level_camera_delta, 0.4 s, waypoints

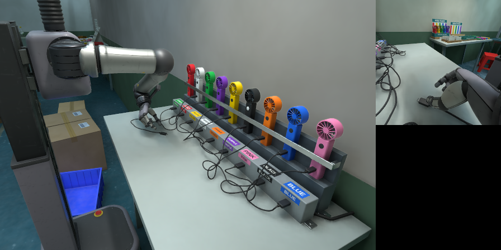R -128 425 883, 67 69 -29, -40 0 -92, 14, tips 12 20 104, 13 58 105, 6 36 62, -9 34 56. Base. Camera 1269, 0 43 90, 100 -1 0

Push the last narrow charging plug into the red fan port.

R516525506499494500490t501501500i501499500m500501500r500500500 B500500500
